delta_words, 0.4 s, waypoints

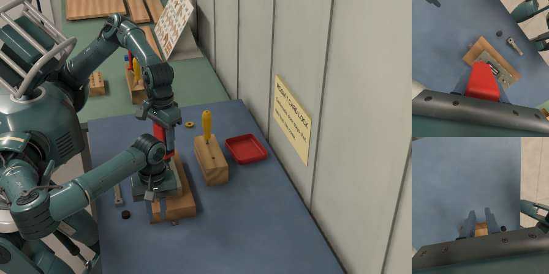R -150 939 1054, 0 100 1, -97 1 -24, 22. L -137 845 1252, 0 100 0, -68 0 73, 42. Base. Camera 1932, -1 55 83, 100 2 0

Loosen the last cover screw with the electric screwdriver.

R right 1 tipaway 0 L down 5 away 1 tipaway 0 close 10 B500500500
